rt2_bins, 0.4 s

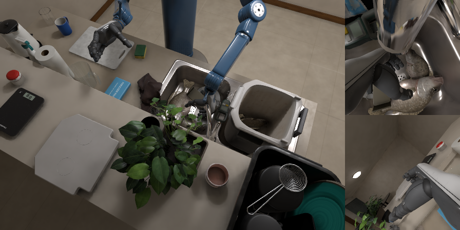R 503 -569 498, 100 8 4, 7 -99 9, 136, tips 21 -16 175, 30 148 177, 6 149 178, -18 150 173, -40 147 146. L 751 -220 77, -27 -63 -73, -51 -54 66, 94, tips 21 -9 177, 30 -124 178, 6 -124 178, -17 -125 172, -36 -128 154. Camera 1257 -506 1242, -41 12 -91, 32 95 -2

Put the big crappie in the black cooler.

0 128 127 128 128 128 128 0 128 128 128 128 128 128 128 128 128 128 128 128 128 128 128 117 119 128 115 132 121 84 128 126 128 128 130 128 128 129 128 128 129 128 130 132 129
